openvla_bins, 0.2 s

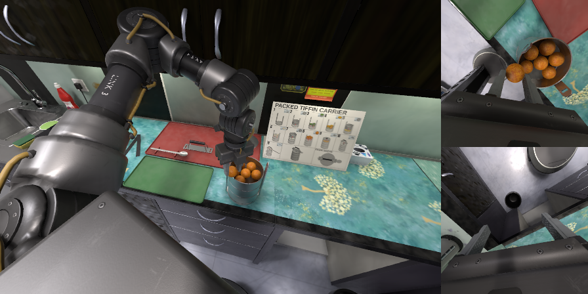R 605 317 156, 0 72 69, -84 -37 39, 110. L 42 79 556, -1 72 69, 92 -27 28, 37. Base. Head 33 44. Camera 663, 0 -72 -69

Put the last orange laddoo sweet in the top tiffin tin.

128 128 128 128 128 128 255 159 130 132 128 129 130 77 128 128 128 128 128
